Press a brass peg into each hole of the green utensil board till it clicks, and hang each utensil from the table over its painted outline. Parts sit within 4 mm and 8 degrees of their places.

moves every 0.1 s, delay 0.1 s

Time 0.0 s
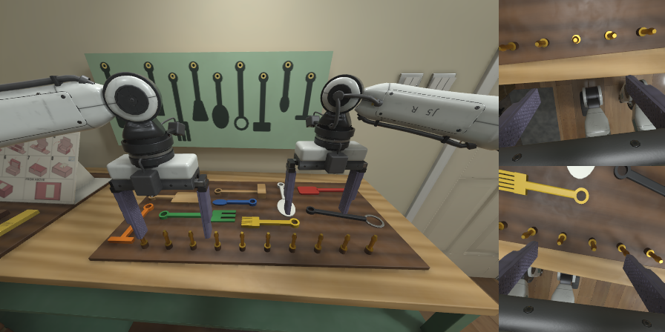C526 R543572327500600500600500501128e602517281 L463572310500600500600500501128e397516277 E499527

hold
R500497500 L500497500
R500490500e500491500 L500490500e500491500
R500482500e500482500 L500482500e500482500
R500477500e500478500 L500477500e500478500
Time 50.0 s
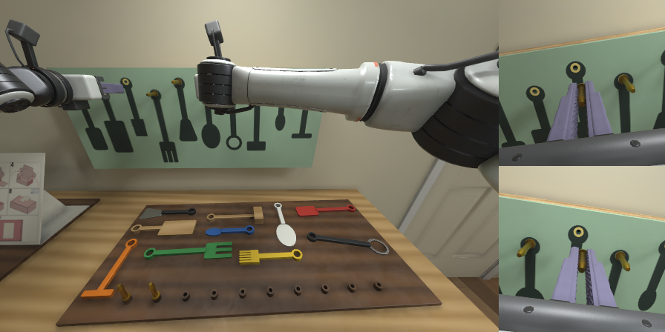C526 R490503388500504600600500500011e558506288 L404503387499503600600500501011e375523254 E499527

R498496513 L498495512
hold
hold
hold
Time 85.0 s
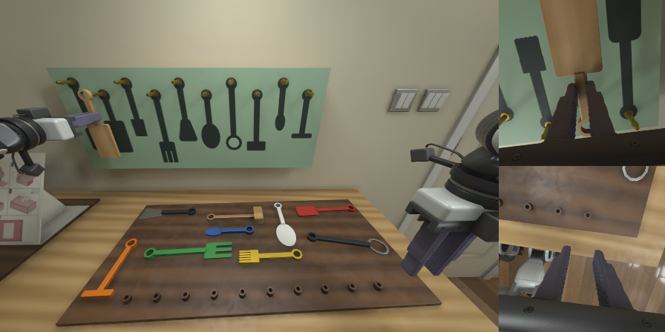C526 R584580295500600500600500503034e635533244 L381524383499500600400500499015e368535243 E499527

L500500511501500500500
L499500522
L500501526501500500500
L500500523
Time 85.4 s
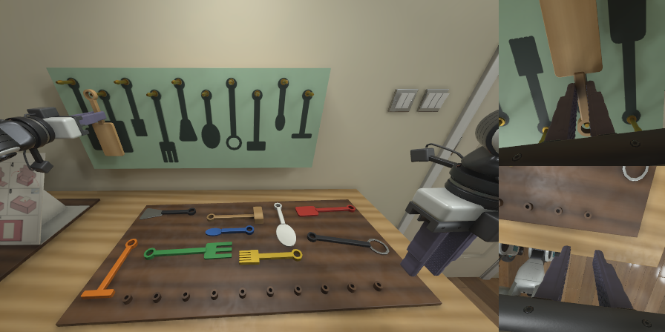C526 R584580295500600500600500503034e635533244 L380524390499499600400500499015e370534247 E499527

L500501516
L500504509
L499503504
L499501501
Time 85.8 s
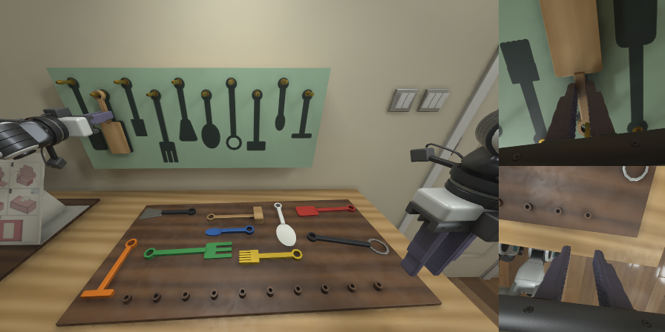C526 R584580295500600500600500503034e635533244 L380525396499498600400500499015e373534254 E499527

hold
hold
L500500500500501500519
L500500500
hold
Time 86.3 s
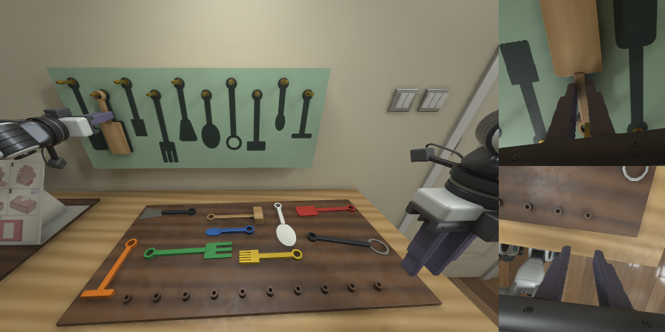C526 R584580295500600500600500503034e635533244 L380525396500498600400500500015e373534254 E499527

hold
hold
hold
L500500493
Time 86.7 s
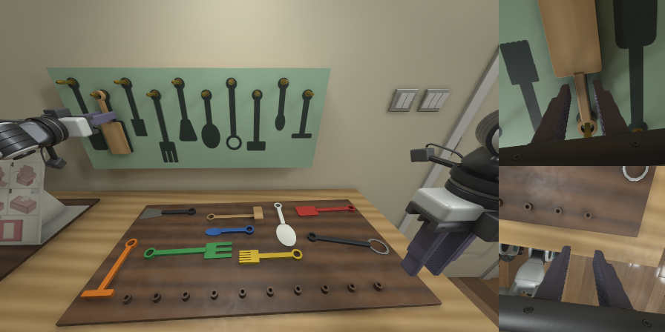C526 R584580295500600500600500503034e635533244 L380525396500498600400500500034e373534254 E499527

L500500480
L505506469497499497500
L516518462492499491500
L525529463487499485500
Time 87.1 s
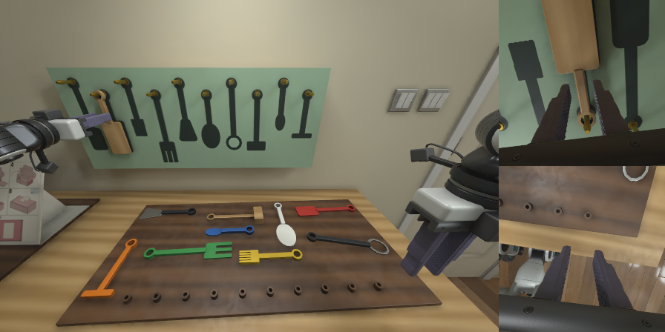C526 R584580295500600500600500503034e635533244 L381526388499500600400502499034e370535247 E499527

L528534469482498481500
L529537474478496478500
L530538476476495477500e502489502
L531537476477493478500e503489506
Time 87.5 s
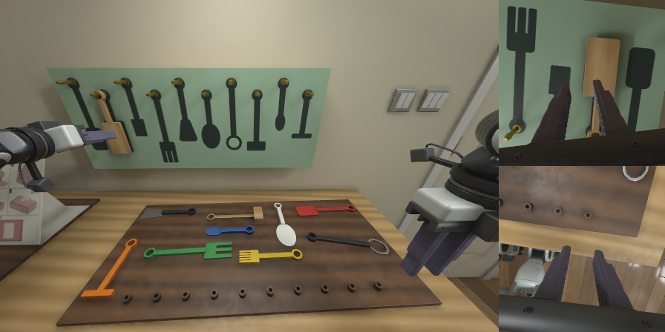C526 R584580295500600500600500503034e635533244 L392540374498525597404528491034e367535239 E499527

L530537476477490479500
L530538476477488480500
L529536476477487481500
L529536476477486482500
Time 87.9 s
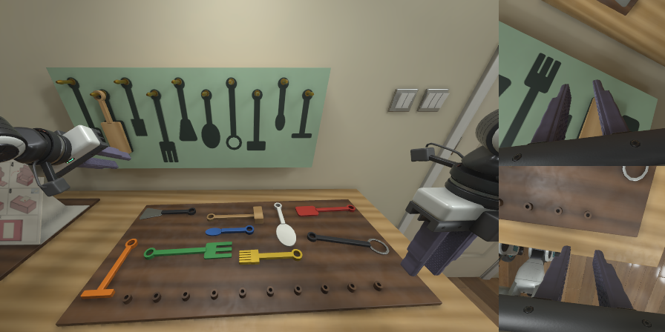C526 R584580295500600500600500503034e635533244 L406556363499557582421549464034e369531244 E499527

L529536476478484484500
L529536476478482486500
L529535476477481487500e516488526
L528535476477480488500
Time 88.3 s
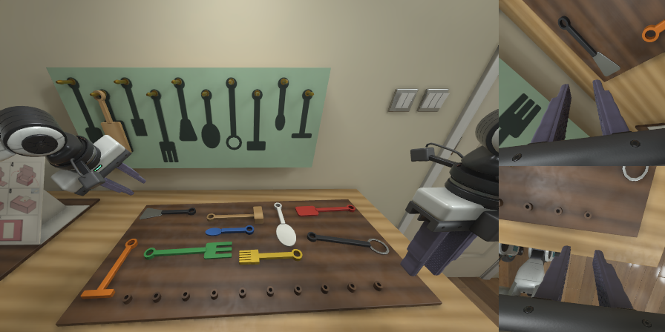C526 R584580295500600500600500503034e635533244 L419572352499582558447548431034e374527254 E499527

L528535475477479490500
L528536475478478492500
L527536477478478494500
L525536478480480496500e523504527
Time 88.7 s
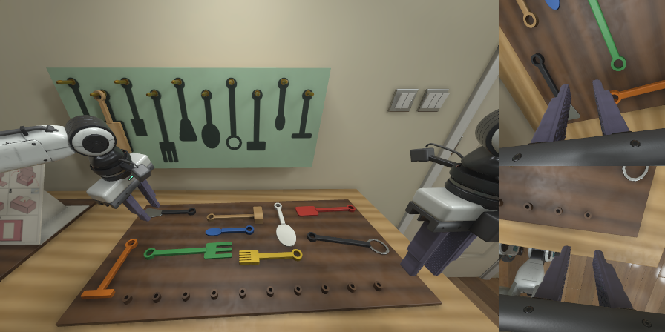C526 R584580295500600500600500503034e635533244 L431588341499597526480525405034e383525266 E499527

L523536481484484497500e519505521
L517531486490489499500e513508515
L509521493495495500500
L503510498
